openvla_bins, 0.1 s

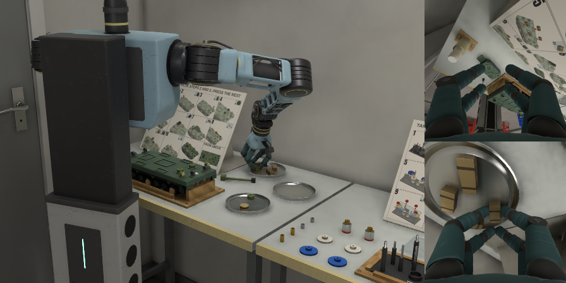R 148 78 1880, -12 82 56, -92 12 -38, 11, tips 18 -14 131, 19 13 130, -19 7 128, -19 -7 129. L -269 -148 2012, 1 100 6, 100 -1 2, 30, tips 19 23 131, 19 -23 131, -19 -23 131, -19 23 131. Base. Camera 1449, 0 -95 -30

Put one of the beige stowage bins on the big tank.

128 118 125 128 128 128 0 128 128 128 128 128 128 128 128 128 128 128 128 128 128 128 128 128 128 67 128 128 128 128 128 128 128 128 128 128 128 128 128 128 128
